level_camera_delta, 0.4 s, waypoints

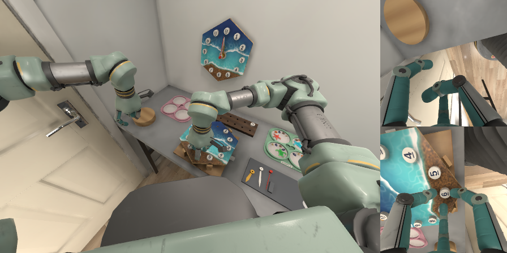R 38 467 267, 0 100 0, -95 0 -30, 30, tips 0 -23 146, 20 11 147, -20 11 147. L -248 405 383, -18 98 7, 91 19 -36, 46, tips 0 -28 102, 28 -16 147, -28 -16 147. Base. Camera 555, 0 76 65, 100 0 0

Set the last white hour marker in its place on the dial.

R640478591500505500502t500499500i501501500m499501500 L501500500t500500500i500500500m500499500 B500500500
